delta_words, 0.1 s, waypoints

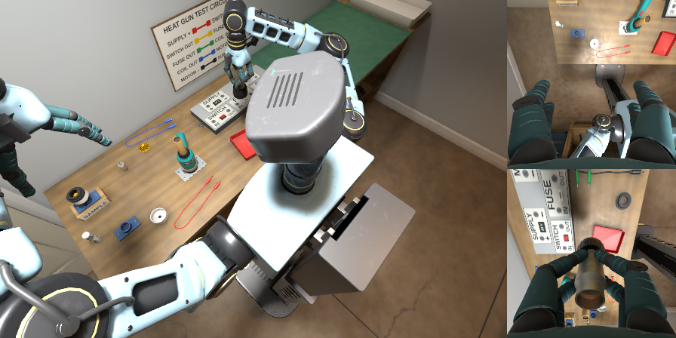R -55 583 703, 0 100 0, 72 0 -69, 7, tips 20 -12 129, 19 11 130, -19 11 129, -19 -13 130. L -322 328 209, 0 100 0, 70 0 72, 112, tips 19 66 131, 19 -66 131, -19 -66 131, -19 66 131. Base. Camera 887, -1 87 49, 100 1 0

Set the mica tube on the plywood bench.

R right 110 down 1 away 96 cw 21 tipright 1 close 7t499509496i500482491m500484492r500519491 L right 0 tipaway 0 B500500500
